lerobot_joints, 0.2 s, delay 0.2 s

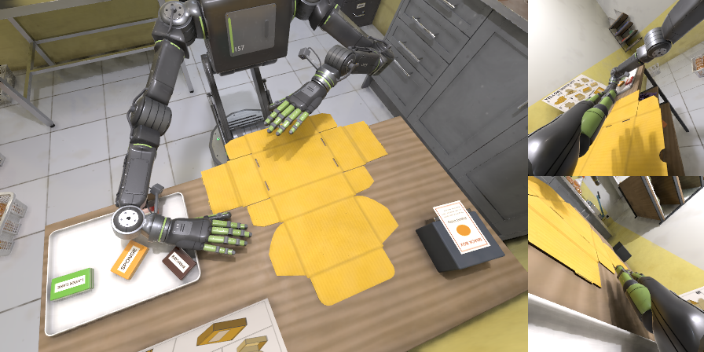R joints 72 30 -36 21 109 -81 -96, 663 -299 794, 31 38 -87, 27 84 47, 28, tips 56 104 75, 27 141 100, 5 153 102, -18 145 97, -40 121 87. L joints 60 39 -52 122 71 -54 7, 430 -7 884, 17 -39 -90, -38 82 -43, 30, tips 56 -104 75, 27 -144 96, 4 -153 102, -18 -145 98, -40 -124 83. Torso joints 248. Base. Camera 840 -239 1447, -43 17 -89, 35 94 1
{"right_j1.pos": 72.1, "right_j2.pos": 30.3, "right_j3.pos": -36.4, "right_j4.pos": 21.0, "right_j5.pos": 108.8, "right_j6.pos": -80.9, "right_j7.pos": -96.3, "right_grip.pos": 30, "right_thumb_x.pos": 55.6, "right_thumb_y.pos": 103.7, "right_thumb_z.pos": 74.6, "right_index_x.pos": 26.9, "right_index_y.pos": 141.2, "right_index_z.pos": 100.0, "right_middle_x.pos": 4.6, "right_middle_y.pos": 153.2, "right_middle_z.pos": 102.3, "right_ring_x.pos": -17.7, "right_ring_y.pos": 144.8, "right_ring_z.pos": 97.3, "right_little_x.pos": -39.7, "right_little_y.pos": 121.4, "right_little_z.pos": 87.3, "left_j1.pos": 60.2, "left_j2.pos": 39.2, "left_j3.pos": -52.3, "left_j4.pos": 121.5, "left_j5.pos": 71.4, "left_j6.pos": -54.0, "left_j7.pos": 7.4, "left_grip.pos": 31, "left_thumb_x.pos": 55.8, "left_thumb_y.pos": -103.7, "left_thumb_z.pos": 74.7, "left_index_x.pos": 27.2, "left_index_y.pos": -144.0, "left_index_z.pos": 96.5, "left_middle_x.pos": 4.2, "left_middle_y.pos": -153.2, "left_middle_z.pos": 101.8, "left_ring_x.pos": -17.8, "left_ring_y.pos": -144.8, "left_ring_z.pos": 97.6, "left_little_x.pos": -40.3, "left_little_y.pos": -124.5, "left_little_z.pos": 83.5, "t1.pos": 247.8, "forward.pos": 0.0, "left.pos": 0.0, "turn_left.pos": 0.0}

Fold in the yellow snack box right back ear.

{"right_j1.pos": 72.0, "right_j2.pos": 30.3, "right_j3.pos": -36.4, "right_j4.pos": 21.1, "right_j5.pos": 108.8, "right_j6.pos": -80.8, "right_j7.pos": -96.2, "right_grip.pos": 30, "right_thumb_x.pos": 55.6, "right_thumb_y.pos": 103.2, "right_thumb_z.pos": 75.4, "right_index_x.pos": 27.2, "right_index_y.pos": 143.4, "right_index_z.pos": 96.8, "right_middle_x.pos": 4.6, "right_middle_y.pos": 153.2, "right_middle_z.pos": 102.2, "right_ring_x.pos": -17.7, "right_ring_y.pos": 144.6, "right_ring_z.pos": 97.5, "right_little_x.pos": -39.9, "right_little_y.pos": 123.3, "right_little_z.pos": 84.5, "left_j1.pos": 60.2, "left_j2.pos": 39.2, "left_j3.pos": -52.3, "left_j4.pos": 121.5, "left_j5.pos": 71.3, "left_j6.pos": -54.0, "left_j7.pos": 7.5, "left_grip.pos": 57, "left_thumb_x.pos": 74.9, "left_thumb_y.pos": -46.9, "left_thumb_z.pos": 110.2, "left_index_x.pos": 25.0, "left_index_y.pos": -121.1, "left_index_z.pos": 117.4, "left_middle_x.pos": 5.2, "left_middle_y.pos": -129.0, "left_middle_z.pos": 120.0, "left_ring_x.pos": -14.8, "left_ring_y.pos": -83.8, "left_ring_z.pos": 119.6, "left_little_x.pos": -35.3, "left_little_y.pos": -89.5, "left_little_z.pos": 103.5, "t1.pos": 247.8, "forward.pos": 0.0, "left.pos": 0.2, "turn_left.pos": 0.0}
